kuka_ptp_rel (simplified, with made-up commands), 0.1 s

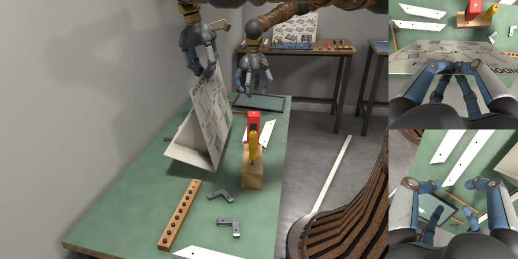R joints 38 78 -103 117 73 -84 78, 550 -79 162, -1 0 -100, 100 7 -1, 83, tips 0 -52 179, 51 0 179, 0 51 179, -51 0 179. L joints 58 96 -92 110 105 -89 24, 596 283 342, -18 -7 -98, -88 46 13, 4, tips 0 13 177, 12 1 177, 0 -11 178, -11 0 178. Torso joints 467. Base. Camera 83 1179 653, 48 -75 -46, -85 -52 -6

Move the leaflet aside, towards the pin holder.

R: PTP_REL {A1 -1.97, A2 -2.29, A3 -0.33, A4 -1.05, A5 -2.08, A6 -0.52, A7 8.81}
R: GRIP(83.5)
L: PTP_REL {A1 1.43, A2 -0.08, A3 -0.10, A4 -1.13, A5 -0.27, A6 -0.64, A7 -3.02}
L: GRIP(0.1)
